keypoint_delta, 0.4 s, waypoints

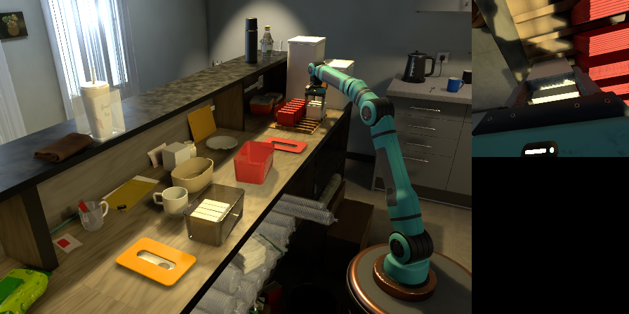R 450 679 2103, 0 100 -1, -89 0 46, 84. Base. Camera 774, -1 43 90, 100 2 0

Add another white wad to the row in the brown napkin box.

R500490500496501502504501498 B500500500
